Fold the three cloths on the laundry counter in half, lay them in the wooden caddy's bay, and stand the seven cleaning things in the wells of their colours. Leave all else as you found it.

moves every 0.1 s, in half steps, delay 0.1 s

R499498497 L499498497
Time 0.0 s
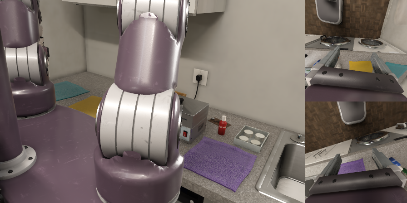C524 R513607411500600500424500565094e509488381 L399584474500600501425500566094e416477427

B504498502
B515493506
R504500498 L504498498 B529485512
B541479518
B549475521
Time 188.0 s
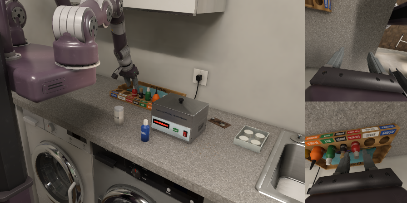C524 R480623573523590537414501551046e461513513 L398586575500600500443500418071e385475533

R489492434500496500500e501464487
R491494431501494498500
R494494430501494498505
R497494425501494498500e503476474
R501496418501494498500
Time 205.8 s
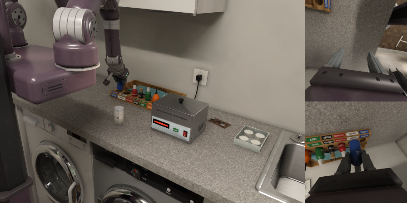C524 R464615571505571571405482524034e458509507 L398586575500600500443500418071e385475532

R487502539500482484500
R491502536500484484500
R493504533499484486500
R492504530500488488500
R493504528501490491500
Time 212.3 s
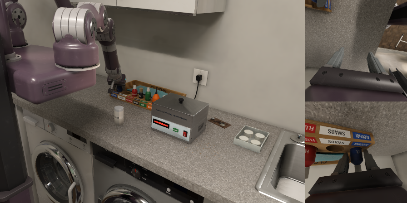C524 R459633596505571570400501506045e453537512 L398586575500600500443500418071e385475532

R501458475
R498454467
R498450460497500501500
R497450452494500499504
R499454446491500499500
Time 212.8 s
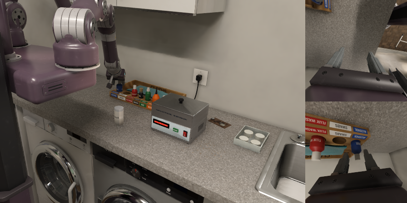C524 R459622588505572570400500506045e453520511 L398586575500600500443500418071e385475532

R502460436490500501509
R506464425490502501500
R509466415488502500508
R511470412486502501500
R512478410486504501504
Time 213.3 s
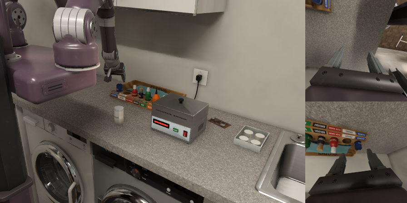C524 R460613570505578563400501507064e454503505 L398586575500600500443500418071e385475532

R513486408487504502500
R514492407487504502500
R518496404487506502500
R519498403488508500500
R520498401488508500500
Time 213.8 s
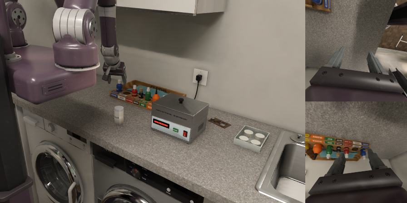C524 R463610546506584554401500511068e457493498 L398586575500600500443500418071e385475532

R518498404488508500500
R519498411488508500500
R516502419490508501500
R514504432493508500500
R511514441495508501500
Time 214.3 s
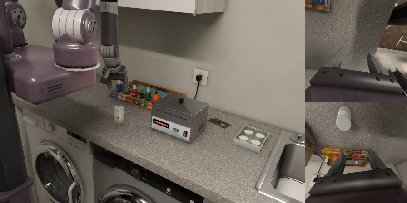C524 R467610524509588546402501518068e461489493 L399586575500600500443500418071e385475532

R508524449495506501500
R507534456496506500500
R506536466
R503534474498504499500
R503526483
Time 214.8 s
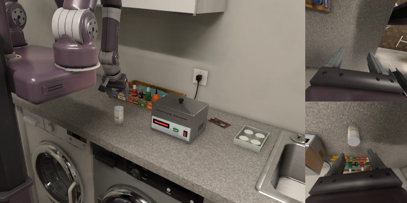C524 R469618513511590542403501523068e464497495 L399586575500600500443500418071e385475532

R502514489
hold
R499500497
hold
hold
hold
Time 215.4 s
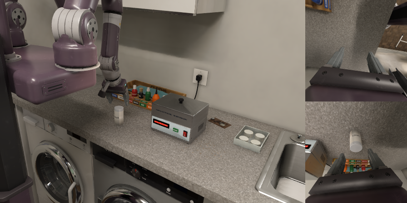C524 R469620512511590542403501524068e464499495 L399586575500600500443500418071e385475532

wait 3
R500508500499500502500
R500520500499500502497
R499530502
R500534500
R500534500
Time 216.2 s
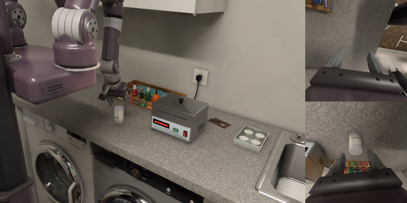C524 R469627513511590541403501524065e465505497 L399586575500600500443500418071e385475532

R500534500502500501497
R499530502
R500522500
R501512498499500502500
hold
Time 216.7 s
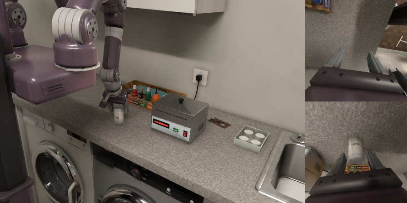C524 R469633513510590542403500524062e466512499 L399586575500600500443500418071e385475532

R501498498500500500500
R499498497
R499498497500500500497
hold
R500498500500500500497
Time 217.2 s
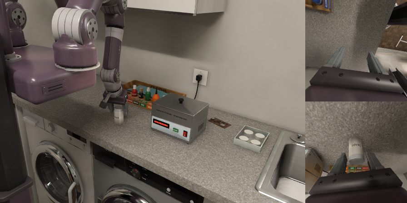C524 R469633513510591541403500524059e466512499 L399586575500600500443500418071e385475532

hold
R499498497500500500497
hold
R499498497502500501497
hold
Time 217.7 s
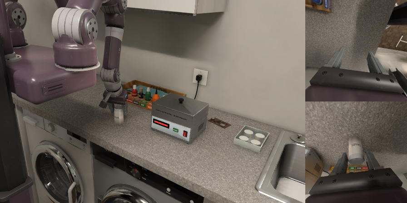C524 R469633513509590542403499524050e466512499 L399586575500600500443500418071e385475532

R501500498500500500497
hold
R499498497500500500497
R499498497
R499498497501500498497
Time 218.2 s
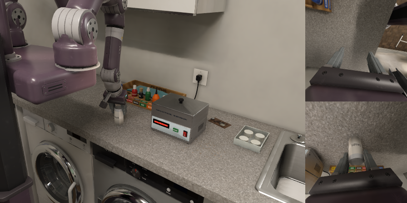C524 R469633513509590542403499524042e466512499 L399586575500600500443500418071e385475532

hold
R499500497500500500497
hold
hold
R501500498500500500497
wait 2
R501492498
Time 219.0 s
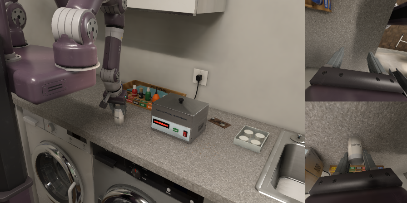C524 R469633513510590542403499524041e466512499 L399586575500600500443500418071e385475532

R500484500
R500474504
R499468506
R497464512
R498466520503498499500
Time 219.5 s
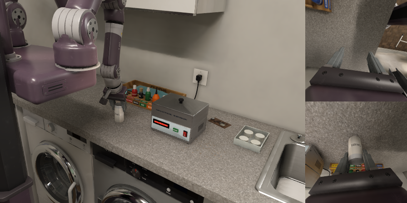C524 R469627515510590541403500524041e465505498 L399586575500600500443500418071e385475532

R496472528
R493478535500498500500
R489480547
R486480557500498500500
R482482563
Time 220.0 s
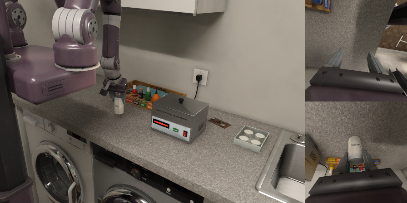C524 R467621524510590542403500522041e461499498 L399586575500600500443500418071e385475532

R482484568
R482486571
R484488572502502501500
R487490571
R489492567502504501500
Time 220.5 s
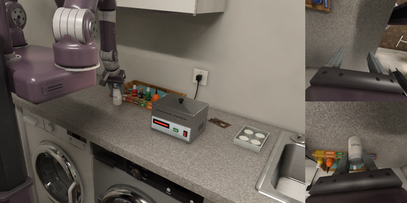C524 R463618543510590542403500523041e455499502 L398586575500600500443500418071e385475532

R492494567500506500500
R497496565500508500500
R501498567502508501500
R502498568502510501500
R504498562502510501500
